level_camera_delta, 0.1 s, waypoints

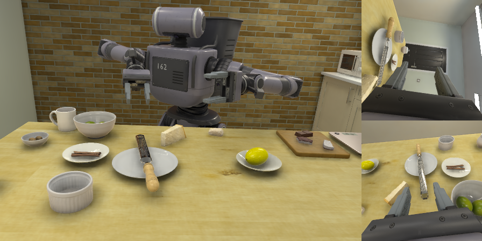R -134 226 874, 19 58 -80, -97 -2 -24, 54. L 92 159 775, -78 0 -63, -3 -100 4, 64. Camera 362, 1 32 95, 100 -5 0

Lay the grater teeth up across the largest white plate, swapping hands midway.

done
